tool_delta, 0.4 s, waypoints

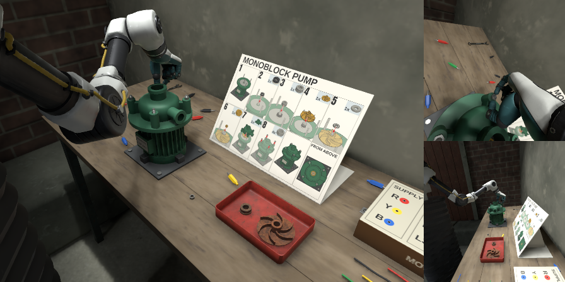R -151 400 871, 0 100 -9, 28 9 96, 8, tips 19 31 106, 18 63 107, 6 44 64, -9 40 57, -22 40 52. Base. Camera 592, -1 57 82, 100 1 0

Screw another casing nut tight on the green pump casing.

R503503499499500404494t499505501i500496501m500500510r499500509l501499508 B500500500
